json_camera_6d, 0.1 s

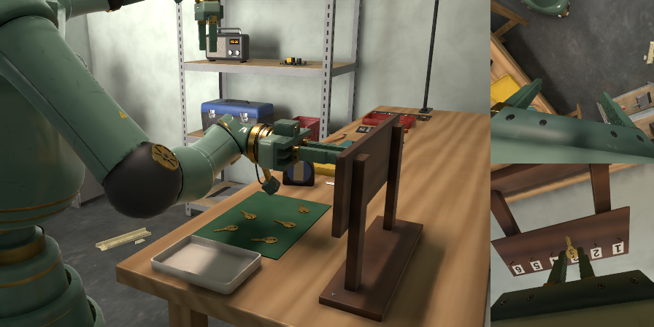R 152 -12 705, 87 15 -47, 49 -27 83, 21. L -108 -335 1286, 0 96 30, -32 -28 91, 110. Camera 1151, -1 -96 -30
{"right": {"position": [0.152, -0.012, 0.705], "rotation": [0.004, 0.952, 0.305, 0.495, -0.267, 0.827], "gripper": 0.021}, "left": {"position": [-0.108, -0.335, 1.286], "rotation": [-0.948, 0.098, -0.302, -0.318, -0.279, 0.906], "gripper": 0.110}}

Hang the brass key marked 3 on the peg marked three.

{"right": {"position": [0.155, -0.012, 0.703], "rotation": [0.004, 0.953, 0.304, 0.494, -0.266, 0.827], "gripper": 0.015}, "left": {"position": [-0.108, -0.335, 1.286], "rotation": [-0.948, 0.099, -0.302, -0.318, -0.279, 0.906], "gripper": 0.110}}
